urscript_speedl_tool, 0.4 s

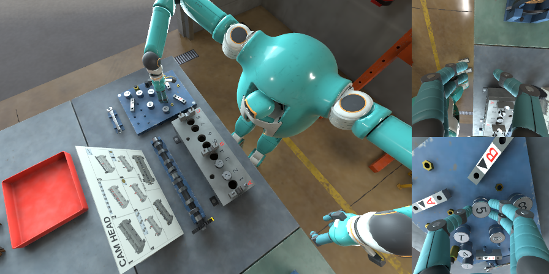R -224 790 589, 0 100 0, 14 0 -99, 27, tips 0 -22 146, 12 22 147, -12 22 147. L 338 610 -20, 1 100 0, -85 1 -53, 46, tips 0 33 146, 12 -31 147, -12 -31 147. Base. Camera 822, -1 91 41, 100 1 0

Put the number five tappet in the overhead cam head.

speedl(in_tool([0.006, 0.014, -0.111, 0.00, 0.00, 0.25]), a=5) # right
rq_move(232) # right
set_thumb([0.000, 0.005, -0.003]) # right
set_index([0.000, -0.008, -0.001]) # right
set_middle([0.000, -0.006, -0.003]) # right
speedl(in_tool([0.000, 0.000, 0.000, 0.00, 0.00, 0.00]), a=5) # left
rq_move(161) # left
set_thumb([0.000, 0.000, 0.000]) # left
set_index([0.000, 0.000, 0.000]) # left
set_middle([0.000, 0.000, 0.000]) # left
set_base([0.000, 0.000, 0.000])
